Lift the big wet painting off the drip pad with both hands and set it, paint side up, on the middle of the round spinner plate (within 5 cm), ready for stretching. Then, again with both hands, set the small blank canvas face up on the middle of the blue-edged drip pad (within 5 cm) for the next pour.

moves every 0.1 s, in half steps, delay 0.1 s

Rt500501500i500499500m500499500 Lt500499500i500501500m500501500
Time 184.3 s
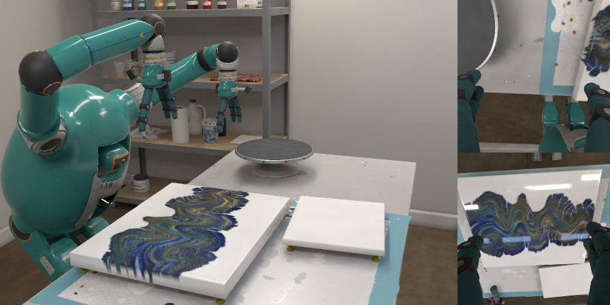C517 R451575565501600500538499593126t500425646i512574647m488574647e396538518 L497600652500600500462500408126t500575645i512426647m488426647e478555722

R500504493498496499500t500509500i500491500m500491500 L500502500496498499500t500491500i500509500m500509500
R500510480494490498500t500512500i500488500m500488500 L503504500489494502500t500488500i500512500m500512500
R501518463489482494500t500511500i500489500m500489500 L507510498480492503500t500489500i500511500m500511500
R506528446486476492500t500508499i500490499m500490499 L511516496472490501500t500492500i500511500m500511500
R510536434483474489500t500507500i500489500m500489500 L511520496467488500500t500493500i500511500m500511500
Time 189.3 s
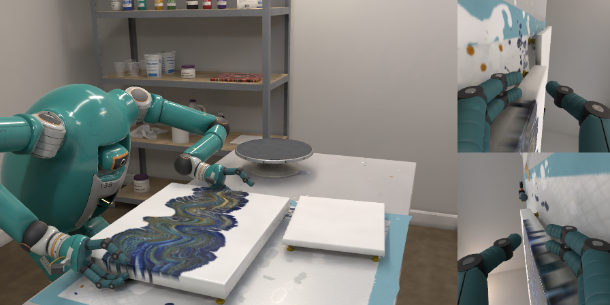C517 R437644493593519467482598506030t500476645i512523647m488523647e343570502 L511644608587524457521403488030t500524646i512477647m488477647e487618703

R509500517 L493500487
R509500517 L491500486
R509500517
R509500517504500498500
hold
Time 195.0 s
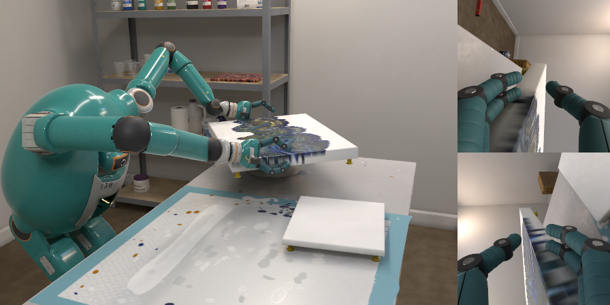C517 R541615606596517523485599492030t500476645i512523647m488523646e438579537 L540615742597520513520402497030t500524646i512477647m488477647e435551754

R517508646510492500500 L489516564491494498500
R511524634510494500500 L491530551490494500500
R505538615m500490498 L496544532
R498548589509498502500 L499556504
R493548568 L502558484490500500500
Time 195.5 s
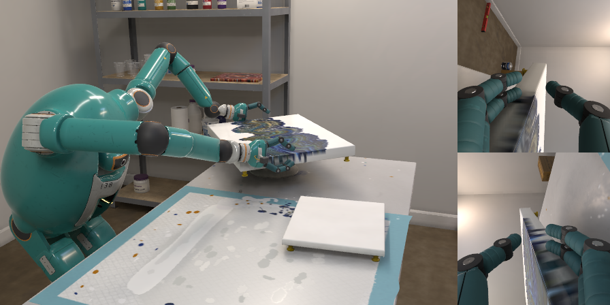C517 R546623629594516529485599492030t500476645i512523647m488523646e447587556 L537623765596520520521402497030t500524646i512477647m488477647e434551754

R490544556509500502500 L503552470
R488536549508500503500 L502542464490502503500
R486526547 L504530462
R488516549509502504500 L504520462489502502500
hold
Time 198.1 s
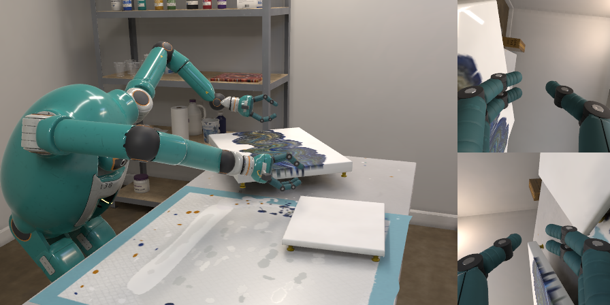C517 R549628601596523515477597497030t500476645i512523647m488523646e443587545 L545609742598514490515401505030t500524646i512477647m488477647e432551754

R505494441500506503500 L531492400501510496500
R506494439500506500500 L531492400501510496500
R506496439500506500500 L531494400501510498500
R506496439500506503500 L531496400503508500500
R505496441500506503500 L531498400503508500500
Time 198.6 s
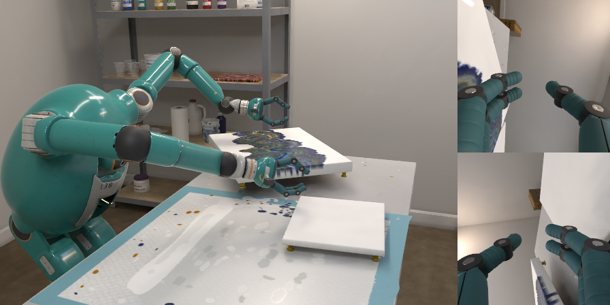C517 R551627584596525510476597498030t500476645i512523647m488523646e439585537 L553607715597511481512401503030t500524646i512477647m488477647e441556754

R505496441499506502500 L531500400502510501500
R506498439499506502500 L531502400503510502500
R506498439500506503500 L531502400503508502500
R506498439500506503500 L531502400503508502500
R506498439500506503500 L531504400504508505500
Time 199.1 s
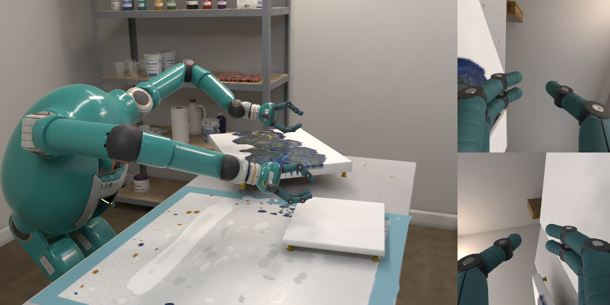C517 R553626567596527505473596500030t500476645i512523647m488523646e436583531 L562607687595513473514401500030t500524646i512477647m488477647e456569751

R506500439500506503500 L531506400505508506500e563548460
R506500442499506502500 L529508399507508508500e562538452
R506500439499506502500 L529510399506508509500e562534445
R506504439500506503500 L531516400504508511500e559530439
R508500440500508503500 L531516400504508511500
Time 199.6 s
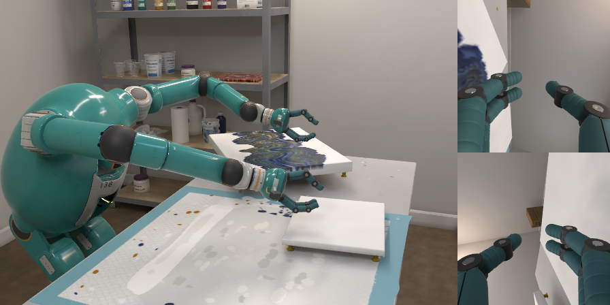C517 R554626551596529499471596501030t500476645i512523647m488523646e433582528 L571610659592521466521402494030t500524646i512477647m488477647e473581740

R508498440499508504500 L529514399505508514500
R508498440500506503500 L530518402506508515500
R506508439500508503500 L528528403505508516500
R506510439499508504500 L528532403504506518500
R508508443500508503500 L528538408505506519500
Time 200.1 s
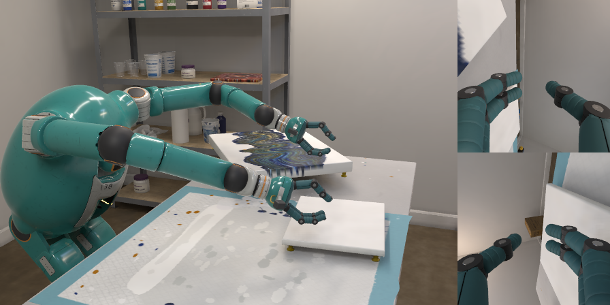C517 R557627534594532493468595503030t500476645i512523647m488523646e432582527 L579616632585535461533406488030t500524646i512477647m488477647e487587719

R508512443500510503500 L525544411506506522500
R508520443500512503500 L522556416505504524500
R510524447502512501500 L519564422503502522500
R508526460502512501500 L515562441504500518500
R505524471502510501500 L508552460502498514500
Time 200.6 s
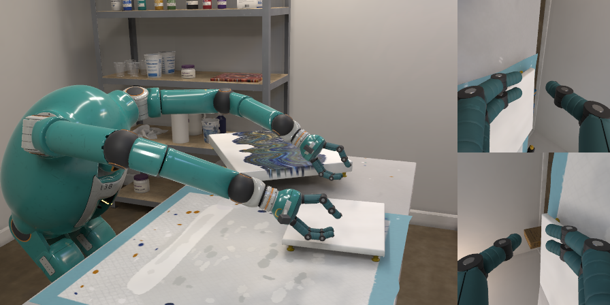C517 R559632519593534484467594507030t500476645i512523647m488523646e434586529 L586631609574553460551416483030t500524646i512477647m488477647e494589692

R503514487500506500500 L503530480
R501506496 L502512494500500503500
hold
hold
R499522504 L497518500
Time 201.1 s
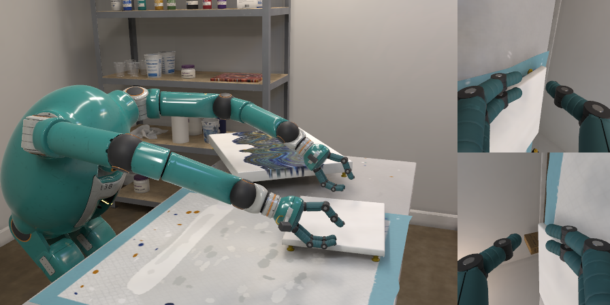C517 R560635516592534480467594509030t500476645i512523647m488523646e436589532 L587636605572557460555418482030t500524646i512477647m488477647e495593682

R497542508501500498500 L496536499
R498546506 L497544498
R501536506 L498536496
R503522515500500500500 L494522488
R507510520 L493510482
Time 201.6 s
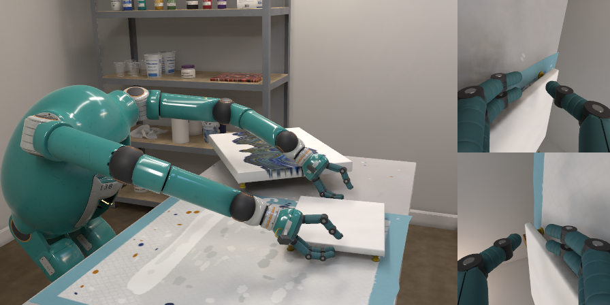C517 R560644518592534481467594509030t500476645i512523647m488523646e436597532 L586645604572557460555418482030t500524646i512477647m488477647e494597681

R507502520 L494502478
R505500519 L493500480
R503492512 L496492489
R503484512 L496482489
R503472510 L496470489
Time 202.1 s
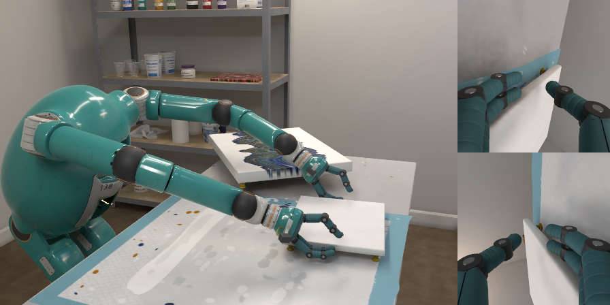C517 R561644521592534480467594509031t500476645i512523647m488524647e437597534 L585645601572557461555419482030t500524646i512477647m488476647e494598678

R503466510m500498500 L496464489
R502474511 L494472491
R502492511m500497500 Lm500502499
hold
Rm500496499 Lm500503499
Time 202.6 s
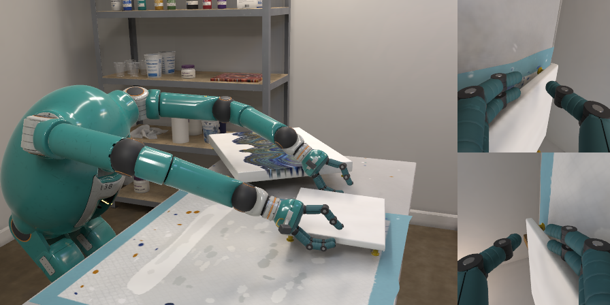C517 R561639521592534480467594509031t500476645i512523647m488525647e437592533 L585640601572557462555419482031t500524646i512477647m488475647e494595679

hold
R494494511m500496499 L487492485
R483488509 L469486474
R465480503m500496499 L450478464m500503500e500480507
R444474498 L433470459
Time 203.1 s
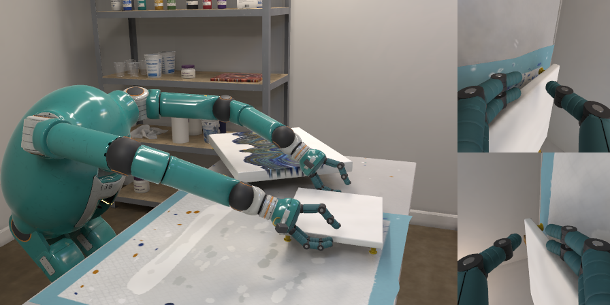C517 R557637519592534479467594508030t500476645i512523647m488523647e435591530 L582638600572558462555419482030t500524646i512477647m488476647e494594680

R426470491 L417464454m500504500
R415472486504498501500e431452435 L404466452m500504499
R411474482 L398470450m500503499
R407486480 L395484450
R404496477 L390494449
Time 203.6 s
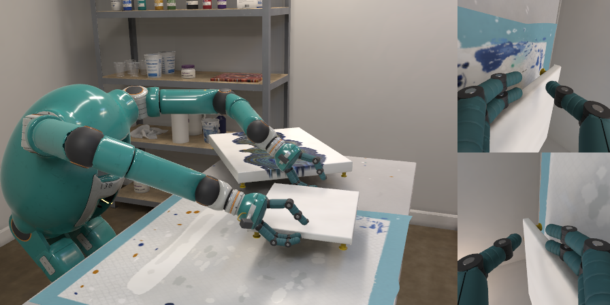C517 R535631511591534479467594508030t500476645i512523647m488522646e417579513 L560632591573558462555419481029t500524646i512477647m488478646e495589684

R404498477 L392494450
R404504477 L392500450
R404510477m500498500 L394508451
R413524482 L403522456m500501500
R430534487 L418532463
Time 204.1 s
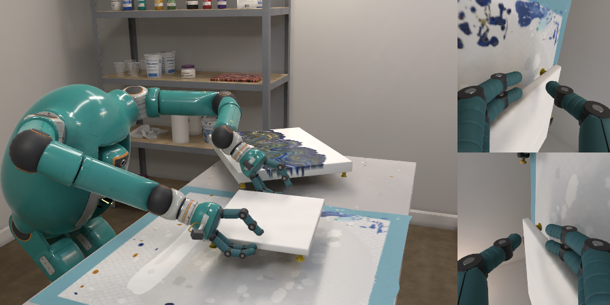C517 R508632501591534479467594508030t500476645i512523647m488523647e392577500 L533633581572558462555419481029t500524646i512477647m488478646e494590678

R448542493 L436540469
R466544499 L455542476
R481540505 L469540481
R492532511 L481532485
R499522514 L488518489m500501499
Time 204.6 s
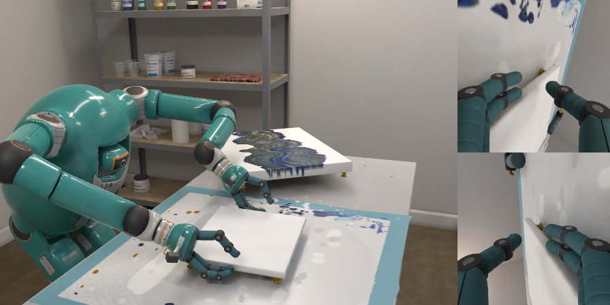C517 R497643496592534479467594508030t500476645i512523647m488523647e381582497 L522645576572558462555419481030t500524646i512477647m488477647e493597671

L490506490
hold
R505502514
Rm500501500
R503500510 L495498494m500499501
R500500503 L497498500
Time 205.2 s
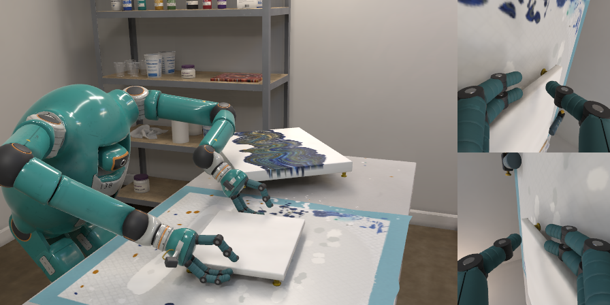C517 R497645496592534479467594508029t500476645i512523647m488521646e382584497 L521646576572558462555419481029t500524646i512477647m488478646e493599671

R498498493m500502500 L500494510497502500500
R493494480 L505492524
R487480470 L506480532
R479460471 L499460534
R469438479 L486438535
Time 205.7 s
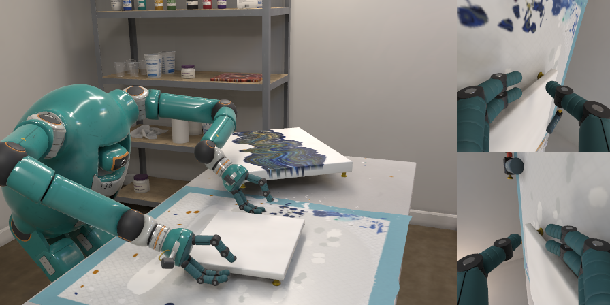C517 R495642491592534480467594509030t500476645i512523647m488523646e379583496 L522643581572557460555419482030t500524646i512477647m488477647e494597676

R458422488 L475422533e505448529
R454420498 L465418529e503446525
R453428502 L461426525e501454518
R465446503 L469446517
R483476502 L487476507
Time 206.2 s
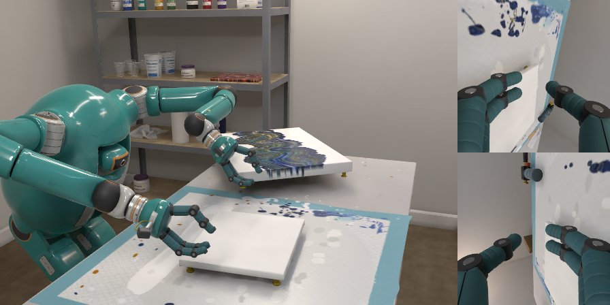C517 R483622490592534480467594509030t500476645i512523647m488523646e363572498 L513623590572557460555418482030t500524646i512477647m488477647e495585683

hold
hold
R500500500501500498500 L500500500
R500498500
hold
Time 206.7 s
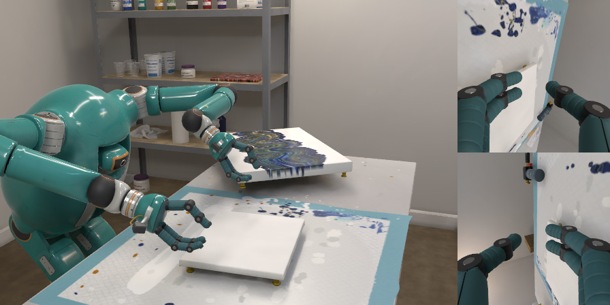C517 R482621490592534480467594509030t500476645i512523647m488523646e360570498 L512622590572557460555419482030t500524646i512477647m488477647e494583684

hold
hold
hold
hold
hold
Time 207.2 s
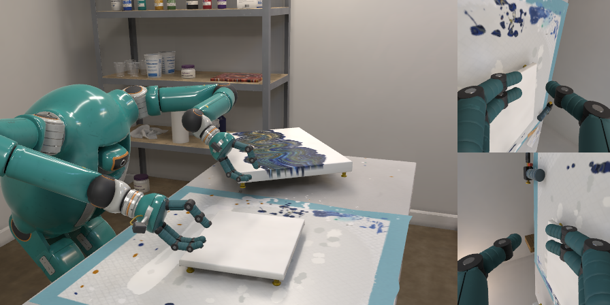C517 R482621490592534480468594510030t500476645i512523647m488523646e360570498 L513622590572557460555419482030t500524646i512477647m488477647e494583684

hold
hold
hold
hold
hold
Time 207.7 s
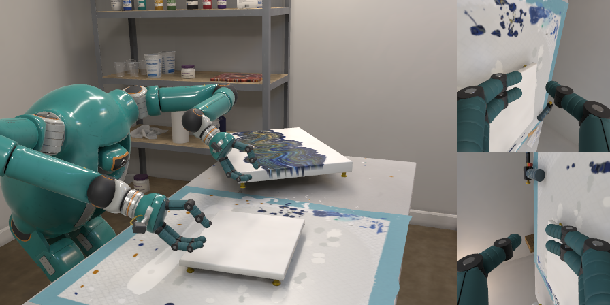C517 R482621490592534480468594510030t500476645i512523647m488523646e360570498 L513622590572557460555419482030t500524646i512477647m488477647e494583684

done
